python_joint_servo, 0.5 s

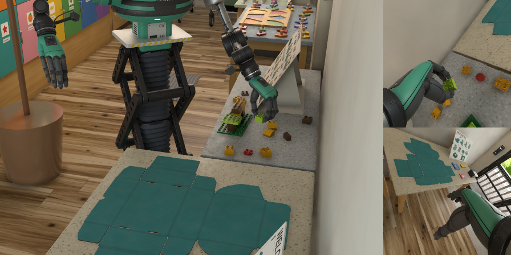R joints 8 141 -50 128 38 5 83, 331 -460 266, 0 0 -100, 100 0 0, 96, tips 15 -12 123, 21 106 124, 4 106 125, -13 107 122, -28 104 102. L joints 26 15 -28 90 -5 -80 53, 558 170 108, 1 -1 -100, -90 -43 0, 26, tips 14 -24 124, 23 -64 126, 5 -65 125, -10 -43 56, -22 -42 51. Torso joints 336. Base. Camera 1891 -763 843, -81 40 -44, 44 90 2
right.servo_j([0.138, 2.466, -0.868, 2.229, 0.655, 0.091, 1.449])
right.gripper.move(0.096)
right.move_thumb(0.015, -0.012, 0.123)
right.move_index(0.021, 0.106, 0.124)
right.move_middle(0.004, 0.106, 0.125)
right.move_ring(-0.013, 0.107, 0.122)
right.move_little(-0.028, 0.104, 0.102)
left.servo_j([0.460, 0.264, -0.494, 1.571, -0.080, -1.403, 0.920])
left.gripper.move(0.026)
left.move_thumb(0.014, -0.024, 0.124)
left.move_index(0.023, -0.064, 0.126)
left.move_middle(0.005, -0.065, 0.125)
left.move_ring(-0.010, -0.043, 0.056)
left.move_little(-0.022, -0.042, 0.051)
torso.move(0.336)
base.move(0.000, 0.000, 0.000)

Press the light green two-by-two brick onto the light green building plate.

right.servo_j([0.138, 2.467, -0.867, 2.229, 0.654, 0.092, 1.450])
left.servo_j([0.228, 0.204, -0.540, 1.874, -0.345, -1.673, 1.223])
left.gripper.move(0.011)
left.move_thumb(0.018, -0.056, 0.113)
left.move_index(0.021, -0.045, 0.119)
left.move_middle(0.006, -0.052, 0.119)
left.move_ring(-0.011, -0.043, 0.055)
left.move_little(-0.021, -0.042, 0.051)
